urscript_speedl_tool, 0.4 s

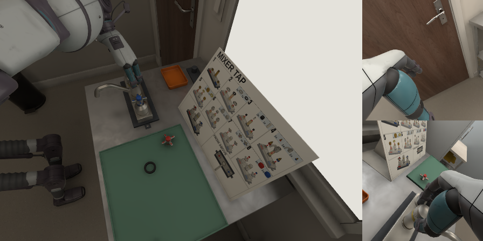R -180 476 483, -1 100 1, 54 1 -84, 32, tips 22 32 153, 34 84 155, 9 85 154. L -435 413 996, 0 100 0, -91 0 -41, 119, tips 22 14 152, 30 -130 154, 6 -130 154. Base. Camera 618, 2 85 52, 100 -2 0

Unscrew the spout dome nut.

speedl(in_tool([0.000, -0.001, -0.001, 0.00, -0.02, -2.09]), a=5) # right
rq_move(222) # right
set_thumb([0.002, 0.020, -0.008]) # right
set_index([-0.001, -0.013, -0.004]) # right
set_middle([-0.002, -0.013, -0.004]) # right
speedl(in_tool([0.000, 0.000, 0.000, 0.00, 0.00, 0.00]), a=5) # left
rq_move(0) # left
set_thumb([0.000, 0.000, 0.000]) # left
set_index([0.000, 0.000, 0.000]) # left
set_middle([0.000, 0.000, 0.000]) # left
set_base([0.000, 0.000, 0.000])
